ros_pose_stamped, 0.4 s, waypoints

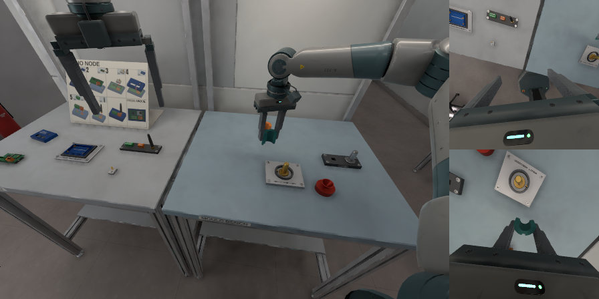R 624 -315 100, 0 0 -100, 7 100 0, 49. L 554 96 321, 0 0 -100, 0 -100 0, 128. Camera 137 -22 518, 72 -18 -67, -25 -97 0
right_pose: {position: {x: 0.6238, y: -0.3150, z: 0.1003}, orientation: {x: 0.036, y: 0.999, z: 0.001, w: 0.001}}
right_gripper: {position: 0.0487}
left_pose: {position: {x: 0.5542, y: 0.0964, z: 0.3215}, orientation: {x: -1.000, y: -0.001, z: 0.001, w: 0.000}}
left_gripper: {position: 0.1280}

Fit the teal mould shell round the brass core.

right_pose: {position: {x: 0.5692, y: -0.3135, z: 0.1149}, orientation: {x: -0.276, y: 0.961, z: 0.001, w: 0.000}}
right_gripper: {position: 0.0358}
left_pose: {position: {x: 0.5540, y: 0.0960, z: 0.3216}, orientation: {x: -1.000, y: -0.001, z: 0.001, w: 0.000}}
